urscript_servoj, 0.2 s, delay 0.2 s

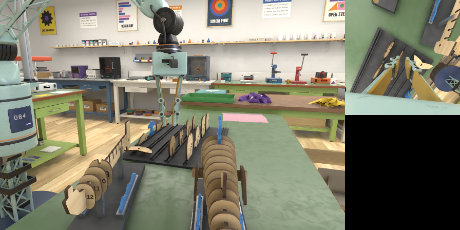R joints 4 53 82 -1 45 65, 939 -61 160, 0 -1 -100, -93 -38 0, 22. Torso joints 150. Camera 1202 -857 363, -29 93 -22, 95 30 0
servoj([0.0641, 0.9201, 1.4291, -0.0120, 0.7902, 1.1292])
rq_move(223)
set_torso([0.150])

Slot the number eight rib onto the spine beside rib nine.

servoj([-0.0495, 0.9463, 1.4212, -0.0025, 0.7696, 1.5988])
